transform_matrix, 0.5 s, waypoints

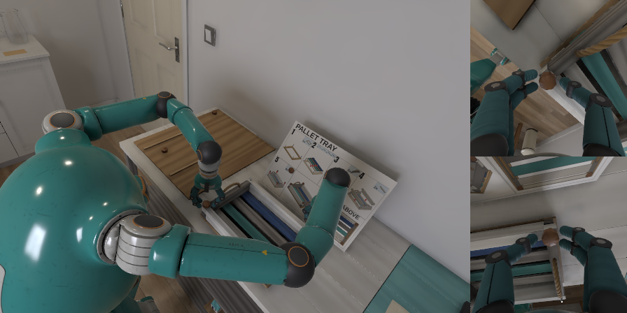R 577 -400 906, 0 -2 -100, -12 -99 2, 34, tips 0 -26 145, 12 25 147, -12 24 146. L 358 -92 906, 0 0 -100, 70 -71 0, 34, tips 0 26 146, 12 -25 146, -12 -25 147. Base. Camera -51 -575 1683, 55 51 -66, 74 -67 10
right matrix: 0.993 -0.120 -0.004 0.577 -0.121 -0.993 -0.018 -0.400 -0.002 0.018 -1.000 0.906; gripper: 0.034; thumb: 0.000 -0.026 0.145; index: 0.012 0.025 0.147; middle: -0.012 0.024 0.146
left matrix: 0.711 0.703 -0.004 0.358 0.703 -0.711 -0.001 -0.092 -0.004 -0.002 -1.000 0.906; gripper: 0.034; thumb: 0.000 0.026 0.146; index: 0.012 -0.025 0.146; middle: -0.012 -0.025 0.147
base: 0.000 0.000 0.000

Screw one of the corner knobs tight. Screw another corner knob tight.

right matrix: 0.584 0.812 -0.002 0.575 0.812 -0.584 -0.015 -0.401 -0.014 0.007 -1.000 0.906
left matrix: -0.248 0.969 -0.005 0.359 0.969 0.248 -0.001 -0.091 0.000 -0.005 -1.000 0.906; thumb: 0.000 0.026 0.145; middle: -0.012 -0.025 0.146
